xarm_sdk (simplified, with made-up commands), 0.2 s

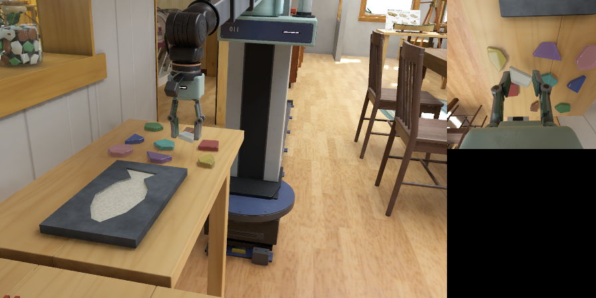R 771 -62 64, 0 0 -100, 2 -100 0, 41. Camera 1594 184 357, -92 -17 -36, -20 98 4
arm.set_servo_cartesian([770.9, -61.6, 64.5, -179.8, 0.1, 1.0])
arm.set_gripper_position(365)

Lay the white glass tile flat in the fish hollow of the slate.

arm.set_servo_cartesian([823.6, -65.1, 64.5, -180.3, 0.0, 22.0])
arm.set_gripper_position(252)
